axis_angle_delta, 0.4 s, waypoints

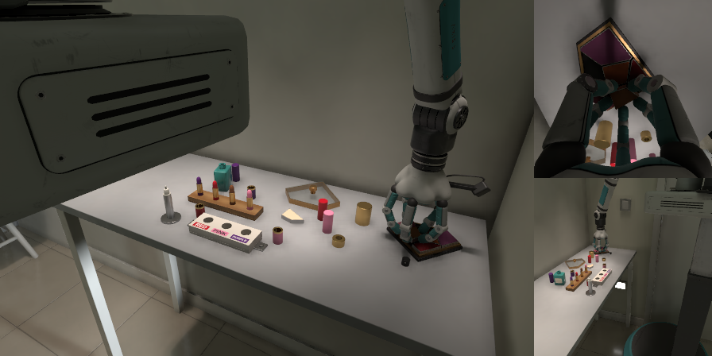R 619 -136 32, 0 0 -100, -80 59 0, 35, tips 0 -26 146, 24 -8 146, 14 21 146, -15 21 146, -24 -8 146. Base. Camera -13 -269 454, 68 57 -46, 63 -77 -1

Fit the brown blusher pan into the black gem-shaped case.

position: 0.0 0.0 0.0; rotation: -0.74 -0.67 -0.01 0.5; gripper: 3.8; thumb: 0.0 -0.2 0.0; index: 0.2 -0.1 0.0; middle: 0.0 0.0 0.0; ring: -0.1 0.1 0.0; little: -0.1 0.0 0.0
base: -0.1 0.0 0.0
